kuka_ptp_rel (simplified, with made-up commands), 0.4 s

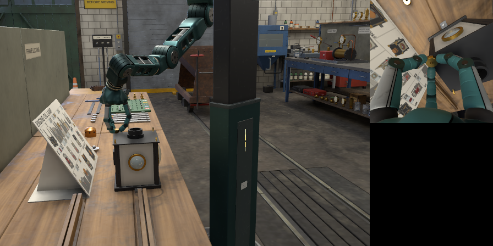R joints -103 55 40 -39 -107 -77, 26 538 187, 0 -1 -100, -99 13 0, 22, tips 0 -19 152, 17 10 152, -17 10 152. Torso joints 786. Base. Camera -1067 1308 517, 67 -70 -23, -72 -69 -1

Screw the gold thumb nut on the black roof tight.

PTP_REL {A1 -0.32, A2 -10.43, A3 21.50, A4 -0.19, A5 10.61, A6 -30.24}
GRIP(25.3)
SET_thumb({thumb_x 0.0, thumb_y -1.9, thumb_z -0.5})
SET_index({index_x 1.3, index_y 0.7, index_z -0.3})
SET_middle({middle_x -1.7, middle_y 1.4, middle_z -0.6})
